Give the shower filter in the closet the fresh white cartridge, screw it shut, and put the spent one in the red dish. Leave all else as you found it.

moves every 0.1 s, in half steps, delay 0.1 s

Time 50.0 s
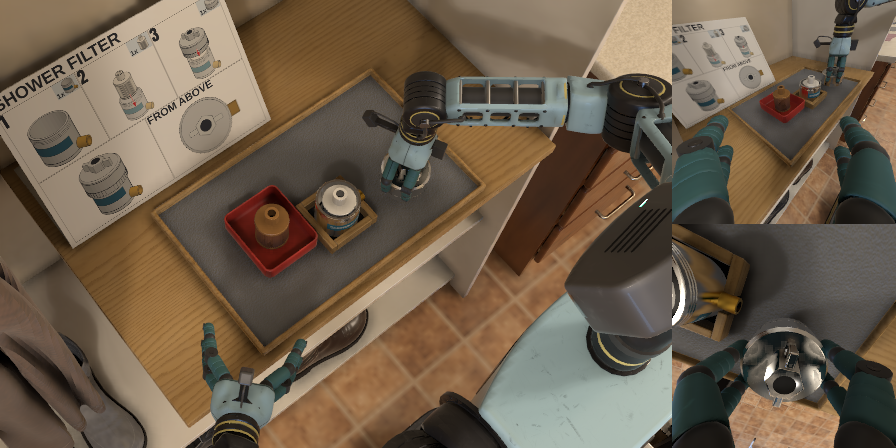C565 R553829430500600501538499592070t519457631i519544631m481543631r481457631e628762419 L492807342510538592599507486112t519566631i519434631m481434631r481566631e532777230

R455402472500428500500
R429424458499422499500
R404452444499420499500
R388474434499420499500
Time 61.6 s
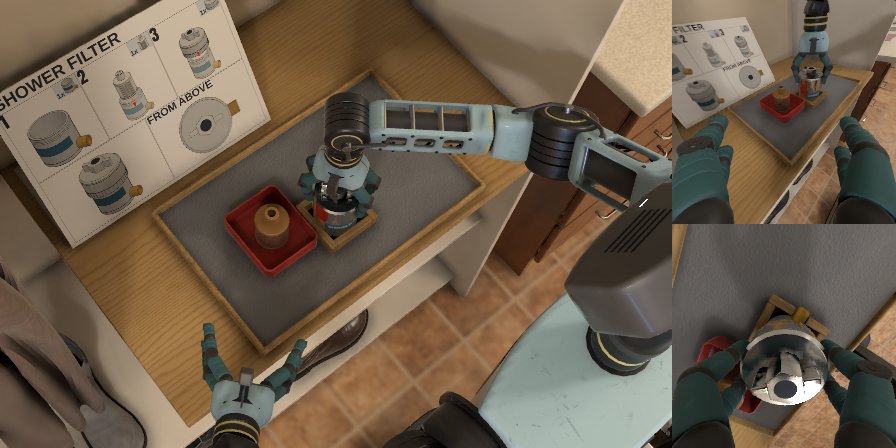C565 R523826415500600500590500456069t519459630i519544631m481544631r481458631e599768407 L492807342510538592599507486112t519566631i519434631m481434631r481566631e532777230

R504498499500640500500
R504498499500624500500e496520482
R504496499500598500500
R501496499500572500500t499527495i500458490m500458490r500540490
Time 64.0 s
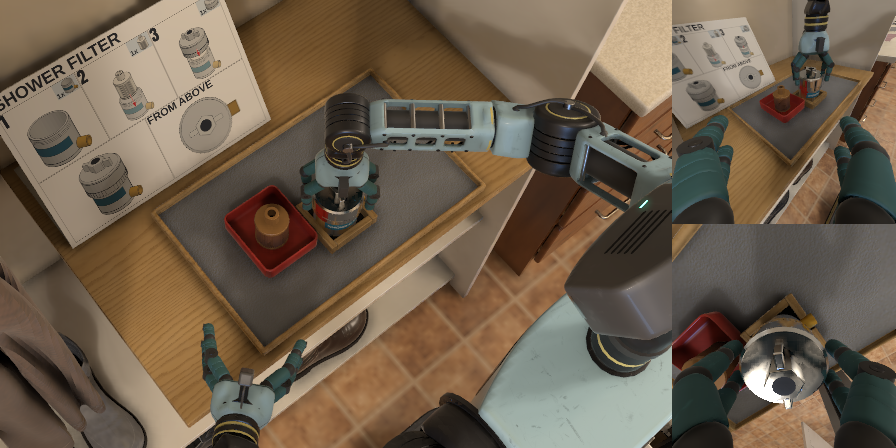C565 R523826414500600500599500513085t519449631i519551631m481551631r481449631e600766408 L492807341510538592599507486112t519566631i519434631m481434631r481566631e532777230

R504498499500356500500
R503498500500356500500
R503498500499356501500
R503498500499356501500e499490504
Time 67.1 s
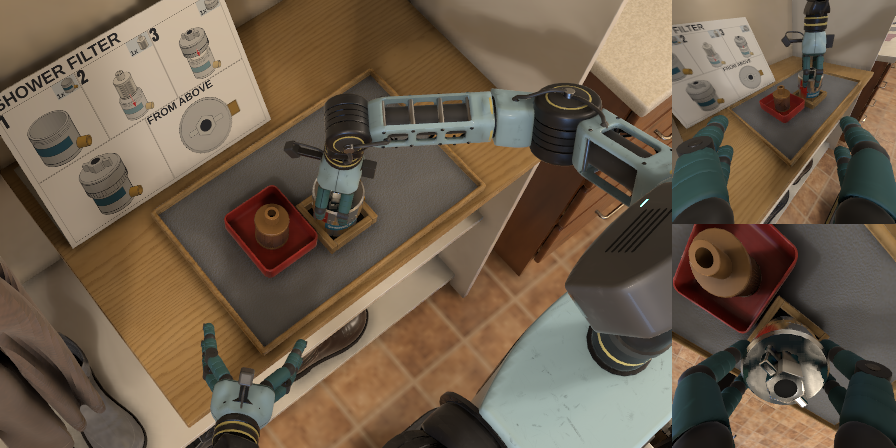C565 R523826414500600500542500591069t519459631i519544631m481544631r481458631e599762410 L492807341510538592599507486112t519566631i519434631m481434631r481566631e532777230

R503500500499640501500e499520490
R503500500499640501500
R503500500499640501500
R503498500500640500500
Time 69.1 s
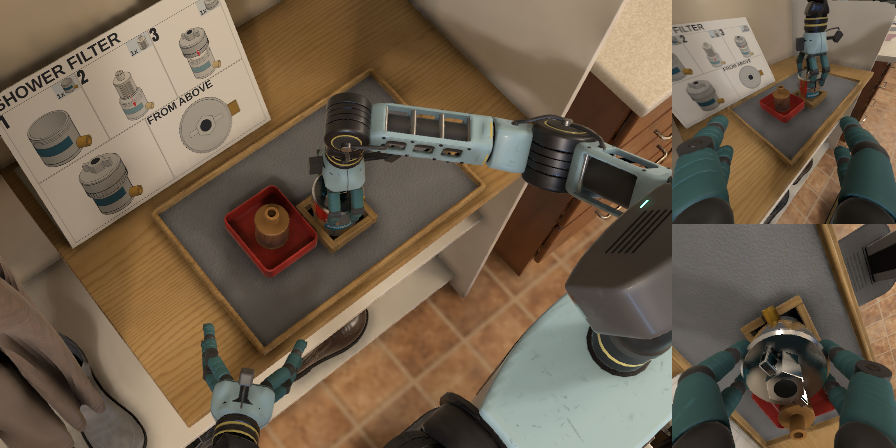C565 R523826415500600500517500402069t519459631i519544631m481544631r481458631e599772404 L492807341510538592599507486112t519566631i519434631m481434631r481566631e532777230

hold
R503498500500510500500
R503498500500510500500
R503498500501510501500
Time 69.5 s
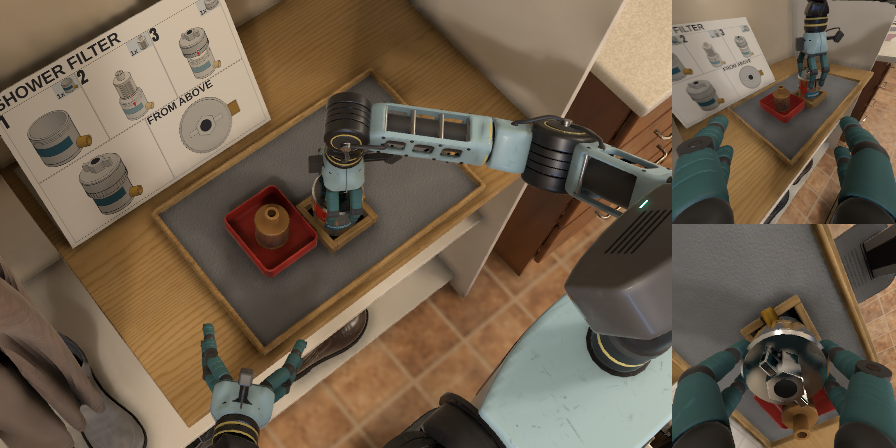C565 R523826415500600500513500401069t519459631i519544631m481544631r481458631e599772403 L492807341510538592599507486112t519566631i519434631m481434631r481566631e532777230

R503498500501510501500
R503498500500510500500
R503498500500510500500
R503498500500510500500
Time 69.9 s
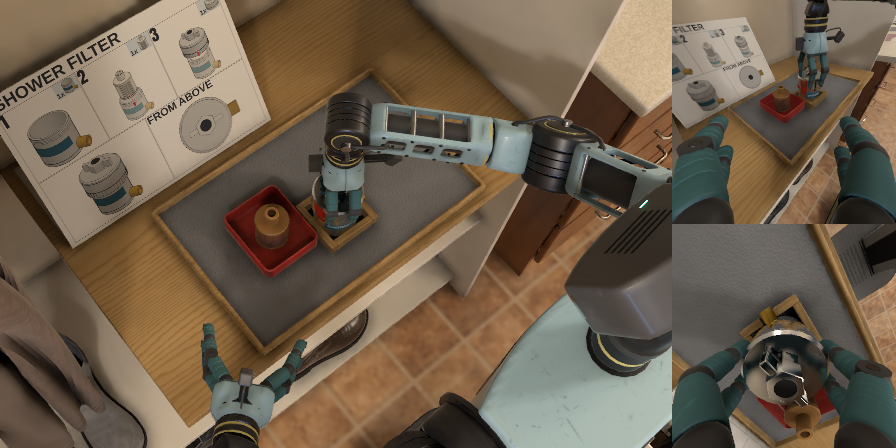C565 R523826415500600500509500400069t519459631i519544631m481544631r481458631e599772403 L492807341510538592599507486112t519566631i519434631m481434631r481566631e532777230

R503498500501510501500
R503498500500512500500
R503498500500500500500
hold
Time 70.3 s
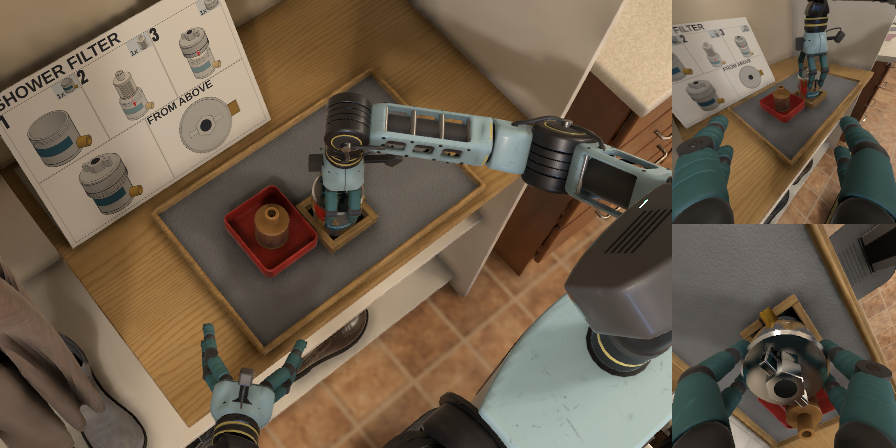C565 R523826415500600500508500400069t519458631i519543631m481545631r481458631e599772403 L492807341510538592599507486112t519566631i519434631m481434631r481566631e532777230

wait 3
Rt500518498i501472496m501471496r501527496
R503496500t501500500i500501500m500499500r500499500
R503486500t500498500i500502500m500502500r500498500
R504470499t500496500i500504500m500504500r500496500
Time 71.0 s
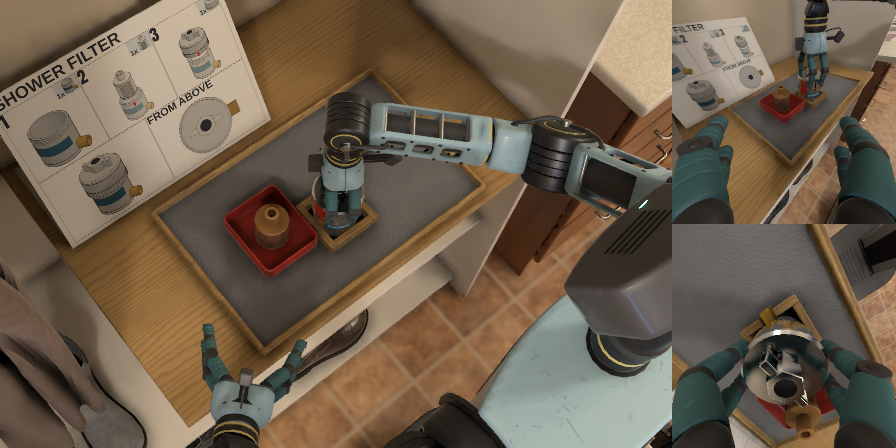C565 R523826415501600500509500400072t520457631i519545631m481546631r481456631e599772403 L492807341510538592599507486112t519566631i519434631m481434631r481566631e532777230

R504442499500500503500t499489500i500510500m500510500r500490500
R507420496501496504500t499478500i500522499m500522499r500477499
R514410494506482511500t499481500i500518499m500517499r500482499
R523408489511464520500t500489499i500510499m500509499r500489499
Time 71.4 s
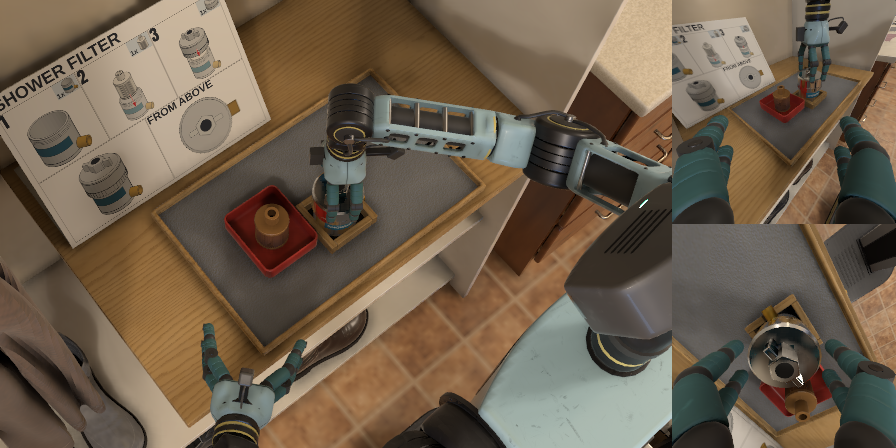C565 R524817415499600501510501401102t519441632i519559632m481560632r481442632e601770406 L492807341510538592599507486112t519566631i519434631m481434631r481566631e532777230

R534416483521436532500t500498500
R541428479531414545500i500499500m500499500
R542442477540400554500
R542452477546394556500
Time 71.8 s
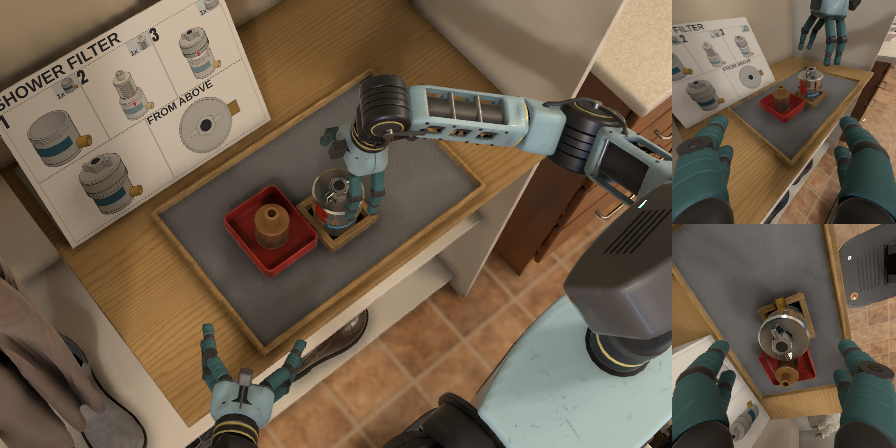C565 R528803413477597510543519412112t519435631i519564631m481564631r481436631e618770413 L492807341510538592599507486112t519566631i519434631m481434631r481566631e532777230

R538462479547398555500
R532470481546410551500
R523478486537430542500
R515486490526452531500
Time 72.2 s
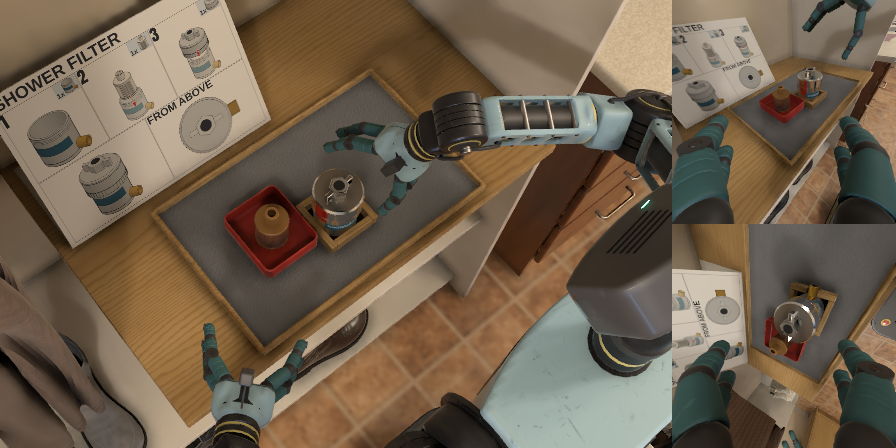C565 R532797410443582511570555454112t519436631i519564631m481564631r481436631e639769415 L492807341510538592599507486112t519566631i519434631m481434631r481566631e532777230

R510492493516472518500
hold
hold
hold
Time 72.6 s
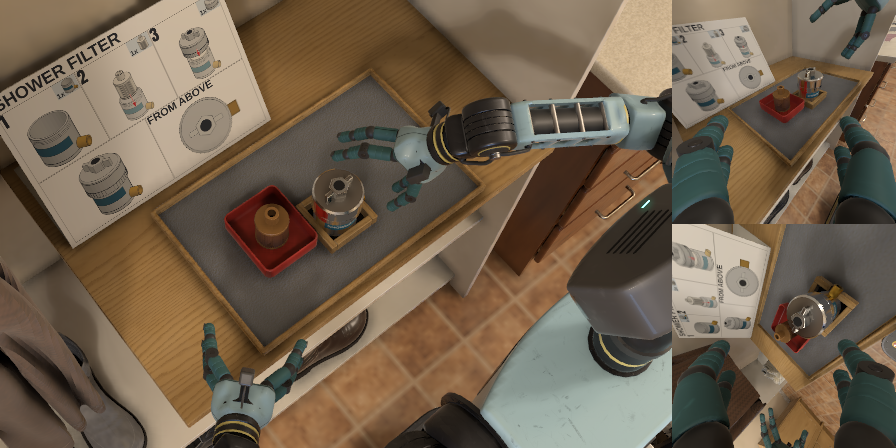C565 R534796409434574508570566471112t519436631i519564631m481564631r481436631e645768415 L492807341510538592599507486112t519566631i519434631m481434631r481566631e532777230

hold
hold
hold
hold
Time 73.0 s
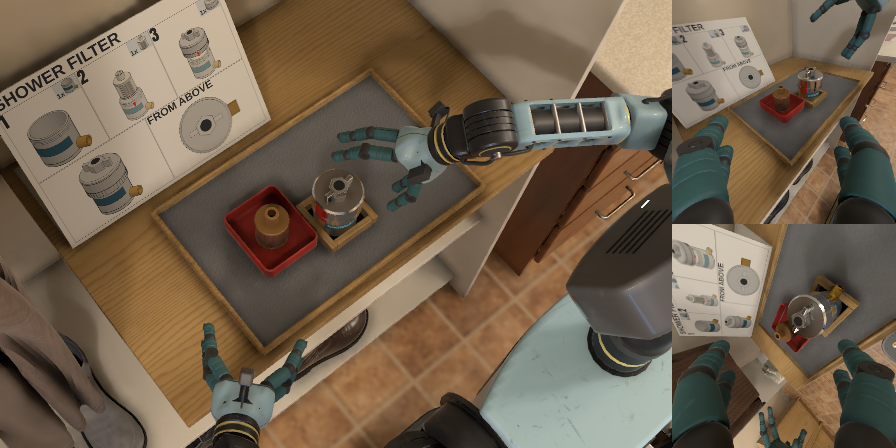C565 R534796409433574508570566471112t519436631i519564631m481564631r481436631e645768415 L492807341510538592599507486112t519566631i519434631m481434631r481566631e532777230

hold
hold
hold
hold
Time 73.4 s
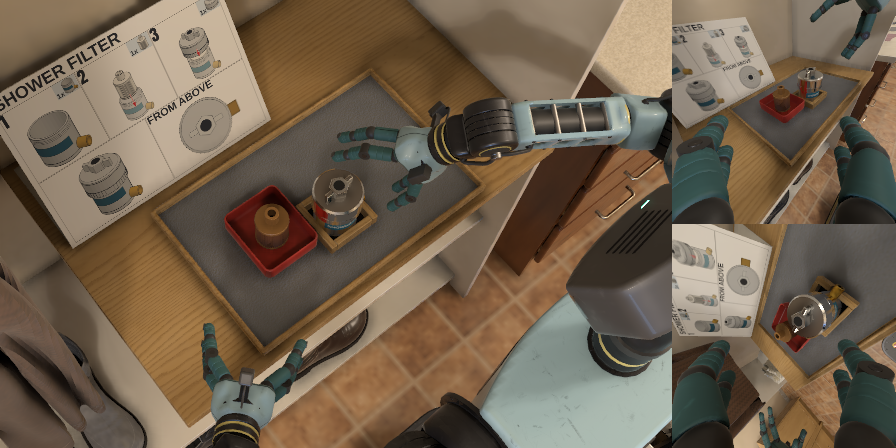C565 R534796409433574508570566471112t519436631i519564631m481564631r481436631e645768415 L492807341510538592599507486112t519566631i519434631m481434631r481566631e532777230

done
